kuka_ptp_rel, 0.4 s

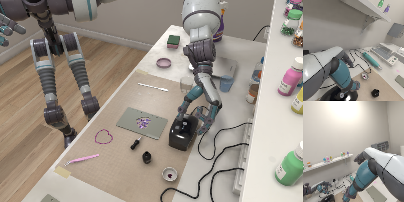R joints 96 35 -22 139 -128 85 -97, 614 -26 439, 29 76 -58, 92 -7 38, 119, tips 21 -14 152, 30 130 154, 6 130 155. L joints -4 111 19 107 74 -8 90, 797 398 129, 29 -68 -67, -92 -40 1, 39, tips 21 -17 153, 21 -99 155, 8 -54 93. Torso joints 285. Camera 1212 105 700, -67 25 -69, 35 94 0

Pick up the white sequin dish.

R: PTP_REL {A1 0.08, A2 0.06, A3 0.11, A4 0.11, A5 0.11, A6 0.08, A7 0.07}
L: PTP_REL {A1 -13.31, A2 6.20, A3 8.18, A4 -6.12, A5 -7.27, A6 5.30, A7 7.13}
L: GRIP(40.0)
